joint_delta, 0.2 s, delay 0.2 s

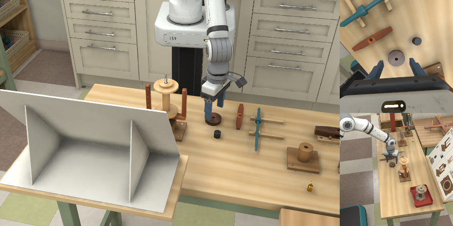R joints -15 46 92 0 42 -48, 629 151 49, 0 0 -100, 89 -46 0, 73. Torso joints 525. Camera 1668 135 830, -79 -10 -61, -12 99 0

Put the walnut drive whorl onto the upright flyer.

R500505500500495494500
